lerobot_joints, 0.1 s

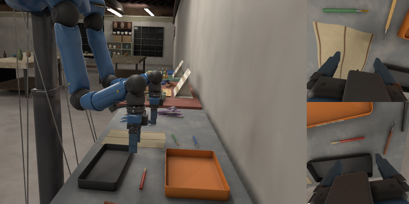R joints 34 9 106 0 -115 -34, 411 -438 968, 0 0 -100, 0 -100 0, 94. L joints -31 15 93 0 -108 31, 461 -9 941, 0 0 -100, 0 -100 0, 94. Torso joints 778. Base. Camera 517 -1359 1342, -4 97 -22, 100 5 4
{"right_j1.pos": 34.0, "right_j2.pos": 9.4, "right_j3.pos": 105.5, "right_j4.pos": 0.0, "right_j5.pos": -114.9, "right_j6.pos": -34.0, "right_grip.pos": 100, "left_j1.pos": -30.6, "left_j2.pos": 14.9, "left_j3.pos": 93.0, "left_j4.pos": 0.0, "left_j5.pos": -108.0, "left_j6.pos": 30.6, "left_grip.pos": 100, "t1.pos": 778.3, "forward.pos": 0.0, "left.pos": 0.0, "turn_left.pos": 0.0}

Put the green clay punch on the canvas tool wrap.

{"right_j1.pos": 33.8, "right_j2.pos": 9.2, "right_j3.pos": 105.9, "right_j4.pos": -0.1, "right_j5.pos": -115.0, "right_j6.pos": -33.8, "right_grip.pos": 100, "left_j1.pos": -30.1, "left_j2.pos": 15.0, "left_j3.pos": 93.2, "left_j4.pos": 0.1, "left_j5.pos": -108.1, "left_j6.pos": 28.6, "left_grip.pos": 100, "t1.pos": 778.3, "forward.pos": 0.1, "left.pos": -0.2, "turn_left.pos": 0.0}
